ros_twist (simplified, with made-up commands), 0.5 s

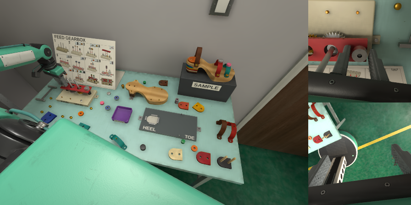R 495 -412 522, 0 0 -100, 0 -100 0, 110. L 406 785 77, 0 0 -100, -9 100 0, 32. Base. Head 27 52. Camera 120 35 660, 55 28 -79, 46 -89 0

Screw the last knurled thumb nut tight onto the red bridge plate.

right_twist: {linear: {x: 0.000, y: 0.000, z: 0.000}, angular: {x: 0.00, y: 0.00, z: 0.00}}
right_gripper: {position: 0.110}
left_twist: {linear: {x: 0.000, y: 0.001, z: 0.000}, angular: {x: 0.00, y: 0.01, z: -0.22}}
left_gripper: {position: 0.014}
cmd_vel: {linear: {x: 0.000, y: 0.000}, angular: {z: 0.000}}
head: {pan: 0.00, tilt: 0.00}
